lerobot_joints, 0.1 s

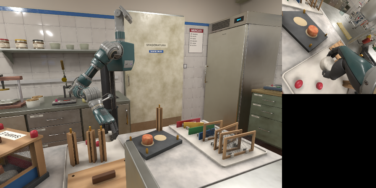R joints -35 24 44 111 48 -59 -13, 280 -491 72, 0 -1 -100, 96 -27 0, 50, tips 15 13 124, 24 78 125, 6 78 125, -10 41 58, -22 41 52. Torso joints 891. Base. Camera 717 -1018 406, -43 88 -19, 90 44 -2
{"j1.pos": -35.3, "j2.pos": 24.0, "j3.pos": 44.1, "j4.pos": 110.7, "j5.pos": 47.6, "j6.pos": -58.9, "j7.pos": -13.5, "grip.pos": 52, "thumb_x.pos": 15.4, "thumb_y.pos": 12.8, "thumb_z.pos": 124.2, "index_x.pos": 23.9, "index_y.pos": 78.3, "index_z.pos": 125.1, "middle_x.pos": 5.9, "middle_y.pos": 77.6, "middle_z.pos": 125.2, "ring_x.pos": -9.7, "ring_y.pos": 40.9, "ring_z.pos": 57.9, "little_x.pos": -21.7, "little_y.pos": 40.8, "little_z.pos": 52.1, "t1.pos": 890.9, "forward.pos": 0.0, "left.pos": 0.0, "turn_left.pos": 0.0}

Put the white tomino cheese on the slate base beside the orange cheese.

{"j1.pos": -35.3, "j2.pos": 24.3, "j3.pos": 44.4, "j4.pos": 111.3, "j5.pos": 47.6, "j6.pos": -59.5, "j7.pos": -13.0, "grip.pos": 37, "thumb_x.pos": 16.0, "thumb_y.pos": 21.1, "thumb_z.pos": 123.5, "index_x.pos": 23.8, "index_y.pos": 75.5, "index_z.pos": 124.6, "middle_x.pos": 5.9, "middle_y.pos": 73.2, "middle_z.pos": 124.4, "ring_x.pos": -9.8, "ring_y.pos": 40.9, "ring_z.pos": 57.9, "little_x.pos": -21.4, "little_y.pos": 40.8, "little_z.pos": 52.0, "t1.pos": 891.0, "forward.pos": 0.1, "left.pos": 0.0, "turn_left.pos": 0.0}
